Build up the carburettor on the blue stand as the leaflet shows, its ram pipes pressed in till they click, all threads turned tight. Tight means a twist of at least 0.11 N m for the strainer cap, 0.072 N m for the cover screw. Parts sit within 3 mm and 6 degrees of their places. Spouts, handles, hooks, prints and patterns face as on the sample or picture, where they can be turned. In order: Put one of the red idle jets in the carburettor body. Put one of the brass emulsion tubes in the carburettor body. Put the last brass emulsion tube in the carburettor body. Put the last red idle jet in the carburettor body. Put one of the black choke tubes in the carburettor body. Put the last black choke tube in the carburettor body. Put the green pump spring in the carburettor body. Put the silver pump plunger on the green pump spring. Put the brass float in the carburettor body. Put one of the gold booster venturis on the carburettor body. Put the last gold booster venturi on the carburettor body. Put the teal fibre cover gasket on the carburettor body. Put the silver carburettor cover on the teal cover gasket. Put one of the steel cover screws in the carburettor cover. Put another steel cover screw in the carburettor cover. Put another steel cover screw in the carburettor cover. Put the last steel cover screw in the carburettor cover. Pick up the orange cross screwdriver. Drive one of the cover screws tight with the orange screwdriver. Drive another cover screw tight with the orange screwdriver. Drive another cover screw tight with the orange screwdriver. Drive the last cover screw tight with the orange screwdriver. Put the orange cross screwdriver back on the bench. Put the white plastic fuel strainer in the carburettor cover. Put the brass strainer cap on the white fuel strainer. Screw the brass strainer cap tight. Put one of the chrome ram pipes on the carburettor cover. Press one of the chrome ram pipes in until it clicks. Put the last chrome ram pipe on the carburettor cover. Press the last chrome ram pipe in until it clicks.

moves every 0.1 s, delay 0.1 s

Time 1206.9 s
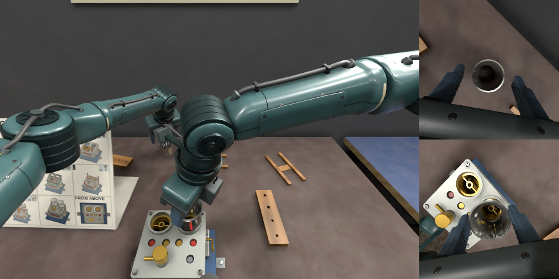C537 R490588309482598511549500587057e574521310 L456610400479591535586500551072e436547314 E500537

R499504501
R500504501
R500504500
R500504500
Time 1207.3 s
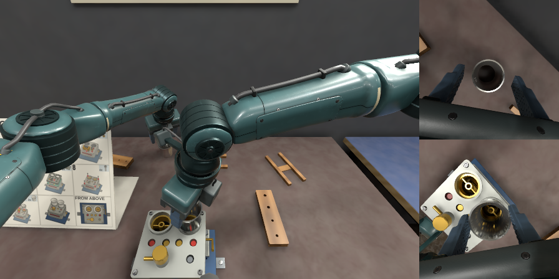C537 R490590310482598511549500587057e574522311 L456610400479591535586500551072e436547314 E500537

hold
hold
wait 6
R500500500500500500510
R501500500500500500507
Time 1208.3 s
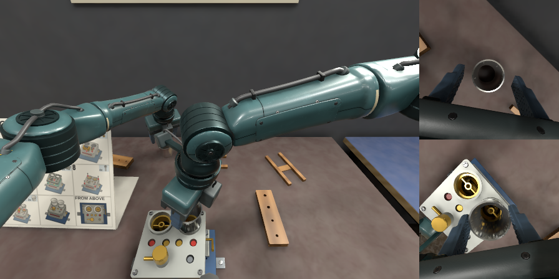C537 R490590310482598510549500587061e574522311 L456610400479591535586500551072e436547314 E500537

hold
R500500500
R499497500
R500492500
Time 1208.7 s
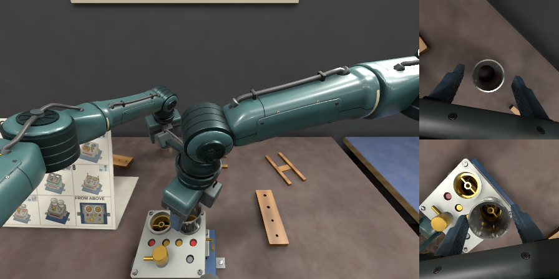C537 R490590310482598510549500587064e574522311 L456610400479591535586500551072e436547314 E500537

R501491500498500497500
R502494500495500492500
R501496499494500488500
R501496498494500488500
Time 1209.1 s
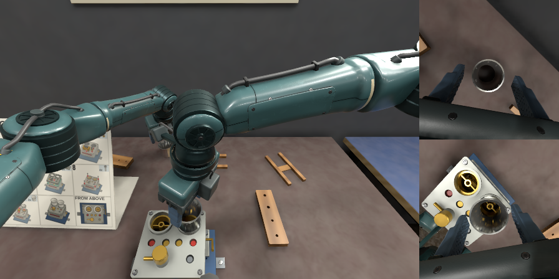C537 R491587309492600505549500587064e569520311 L456610400479591535586500551072e436547314 E500537

R501497498495500491500
hold
hold
hold
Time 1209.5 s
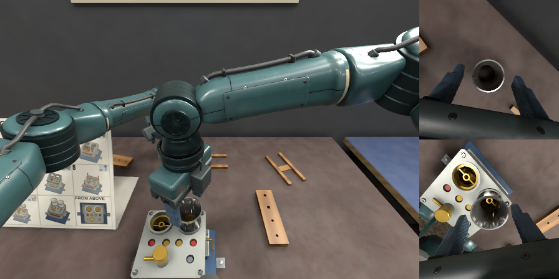C537 R491586309500600500549500587064e565519311 L456610400479591535586500551072e436547314 E500537

R500500500500500500479
hold
hold
hold
hold
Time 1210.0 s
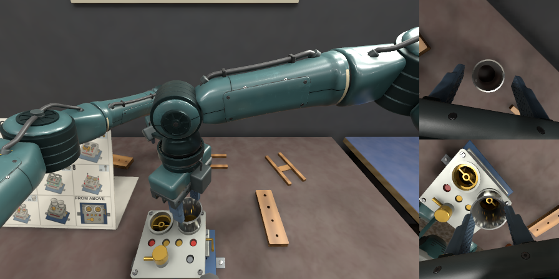C537 R491586309500600500549500587043e565519311 L456610400479591535586500551072e436547314 E500537

hold
R500502500
R501504500
R501506500
R500506501
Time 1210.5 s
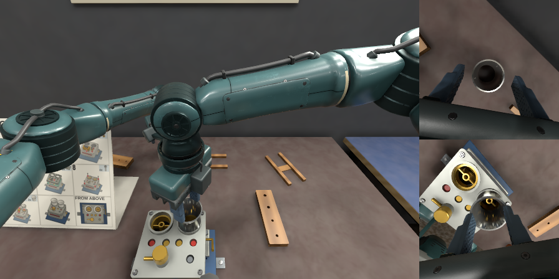C537 R491587309500600500549500587043e565520311 L456610400479591535586500551072e436547314 E500537

R500508501
R500511501
R500514501
R500517500
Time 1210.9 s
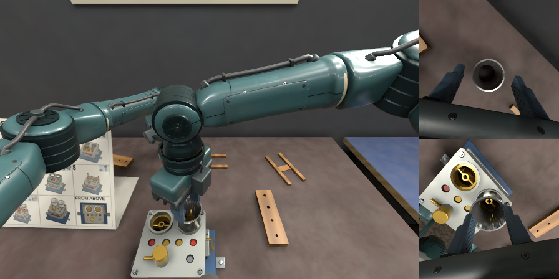C537 R491588309500600500549500587043e565521312 L456610400479591535586500551072e436548314 E500537

R500519500
R500522500
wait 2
R500518500
R500511500
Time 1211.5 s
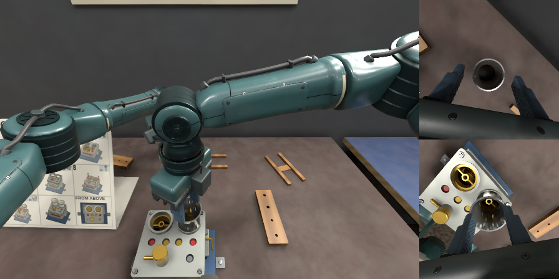C537 R491588310500600501549499587043e565521312 L456610400479591535586500551072e436548315 E500537

R500504500e500497499
R500498500e500496499
R500495500e501497499
hold
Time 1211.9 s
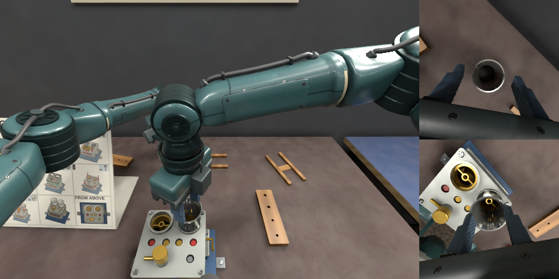C537 R491587309501600500549500587043e565519311 L456610400479591535586500551072e436547314 E500537

hold
hold
hold
L500505501
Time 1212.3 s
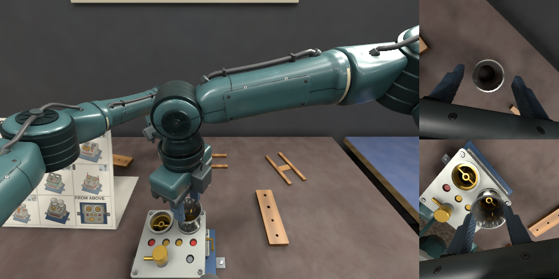C537 R491586309500600500549500587043e565519311 L456610400479591535586500551072e436547314 E500537

L500510501
L501514501
L501515502
L501515501
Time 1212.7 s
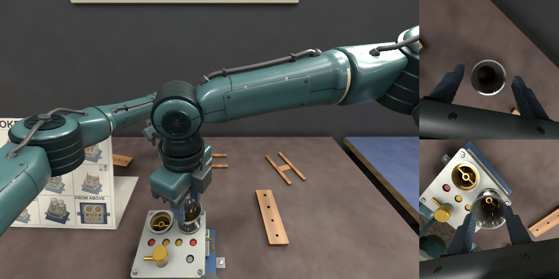C537 R491586309500600500549500587043e565519311 L456615401479591535586500551072e438551314 E500537

L500513500
L500511500
L500507500
L500504500
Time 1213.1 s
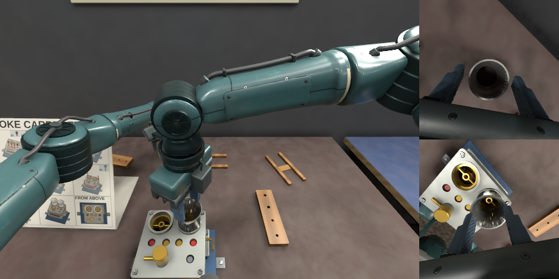C537 R491586309500600500549500587043e565519311 L456620401479591535586500551072e440553314 E500537

hold
hold
L500500500500500500478
hold
hold
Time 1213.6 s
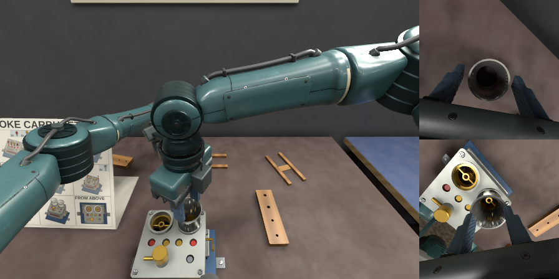C537 R491586309500600500549500587043e565519311 L456620401479591535586500551067e440554314 E500537

hold
hold
hold
hold
L500500500500500500504
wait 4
R501495501 L501494500500501500500
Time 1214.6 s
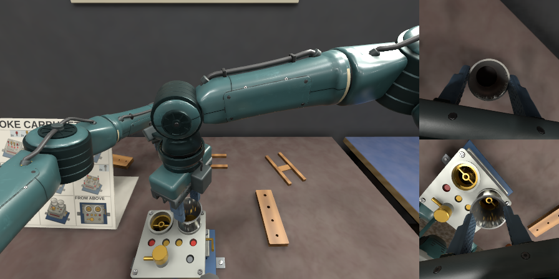C537 R491586309500600500549500587043e565519311 L456620401479591535586500551057e440554314 E500537

R504490502 L501486498500503500500
R514487507 L504475490500509500500
R525488512500500500503 L507468481500515500500e459475496
R532492516 L509466471500521500500e452472491
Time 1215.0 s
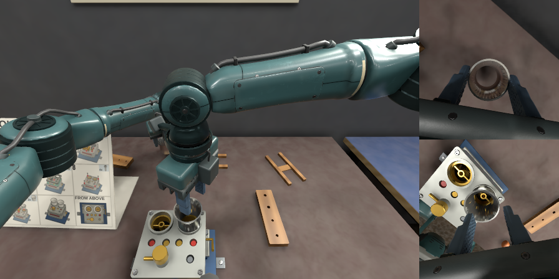C537 R497581312500600500549500587043e572517310 L458610397483591538592500540057e429546313 E500537

R536497518 L512469461499526500500e452475486
R532500516 L512472454499530500500e453479482
R523501511500500499503 L512474451499533500500
R512500506 L510475450499534500500
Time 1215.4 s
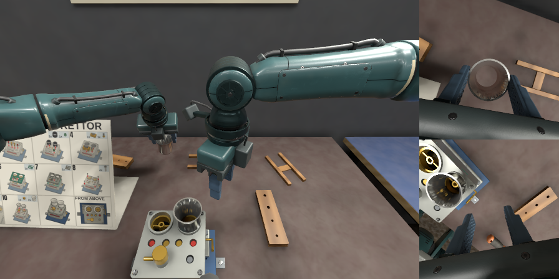C537 R510581319500600500549500587046e584519307 L463598378501591541600501497057e408537305 E500537

R505500502 L509476450499535500500
L508476450499536500500
L507476450500537500500e470493475
R499500500 L505478449500536500500e475492476
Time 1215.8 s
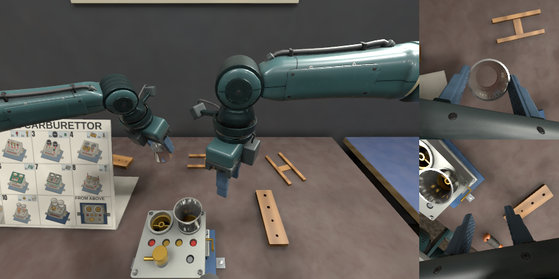C537 R512581319500600500549500587046e585519307 L467587356522591535584501446057e393534294 E500537

L504478448499536500500
L504480446499536500500
L505482444499535500500
L507490443499533500500
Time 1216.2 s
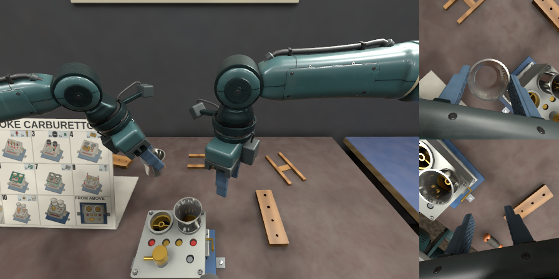C537 R511580319500600500549500587046e585519307 L469578332536591519545501411057e384533285 E500537

L510499442499532500500e492500489
L512510449499527500500
L512520463500521500500
L509522479499513499500
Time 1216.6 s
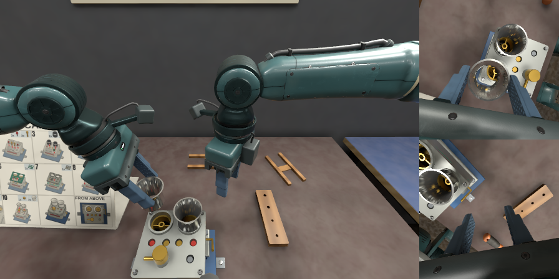C537 R511581319500600500549500587046e585519307 L474582311540592503506501400057e382535282 E500537

L504516492499506499500
L501509498
hold
hold
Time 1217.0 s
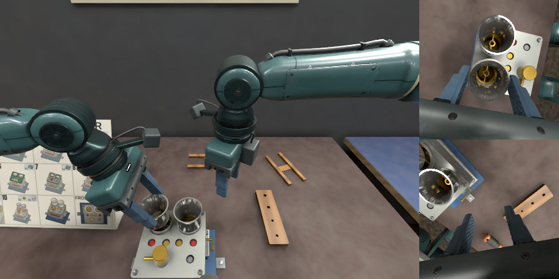C537 R511581319501600500549500587046e585519307 L475587309541591500501500400057e382537282 E500537

hold
L500500500
L501501501
L502503501
L503504501
L502504500
L501504500
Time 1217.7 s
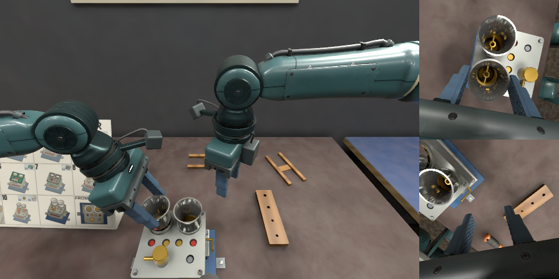C537 R511581319501600500549500587046e585519307 L476588309541591500501500400057e383538283 E500537

L500504500
L500504500
L500503500
hold
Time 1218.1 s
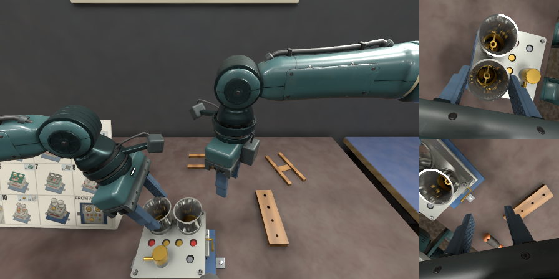C537 R511581319501600500549500587046e585519307 L476590309541591500501500400057e383539283 E500537

hold
L500502500500500501510
L500502500500500501507
L500501500500500500500
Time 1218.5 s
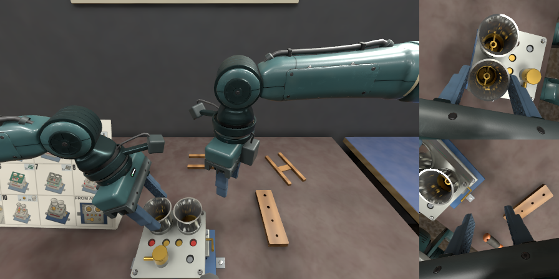C537 R511581319501600500549500587046e585519307 L476590309540591500501500400064e383539284 E500537

hold
L500498500
L500494500
L500492500500500501500
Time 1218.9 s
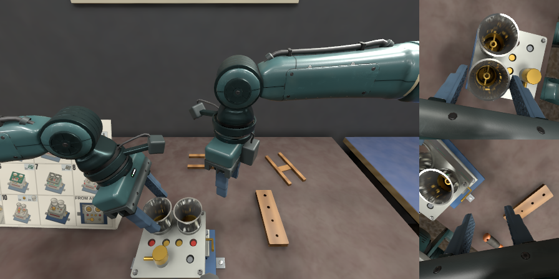C537 R511581319501600500549500587046e585519307 L476589309541591500501500400064e383538284 E500537

L499493500500500506500
L499496500500500511500
L499498500500500513500
L499499500500500515500e520483519
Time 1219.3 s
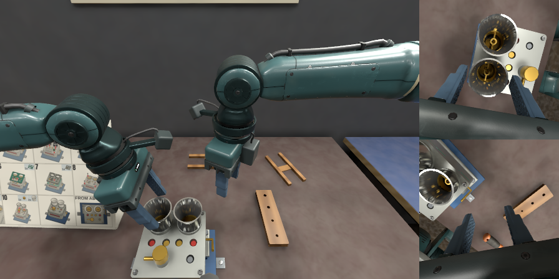C537 R511581319501600500549500587046e585519307 L475587309528596500501500400064e388534289 E500537

L498499500500500516500
L499498500500500515500
L499499500500500513500
L499499500500500511500
